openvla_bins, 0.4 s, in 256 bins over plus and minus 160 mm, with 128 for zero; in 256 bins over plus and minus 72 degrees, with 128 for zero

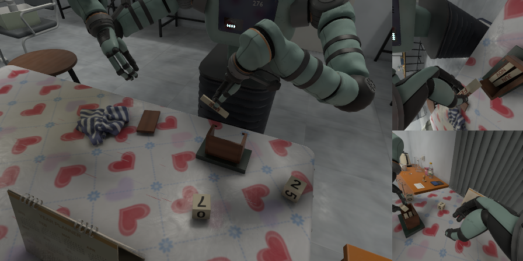R -157 -150 596, 53 65 55, 4 63 -77, 28, tips 13 19 105, 18 60 105, 4 59 105. L 56 -73 635, -55 75 37, -9 38 -92, 10, tips 13 -27 105, 18 -48 106, 4 -50 105. Base. Camera 530, 3 -75 -66

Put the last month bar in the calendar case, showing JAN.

127 126 172 127 92 160 88 128 128 128 128 128 128 128 128 128 166 152 172 110 151 99 0 128 128 128 128 128 128 128 128 128 128 128 128
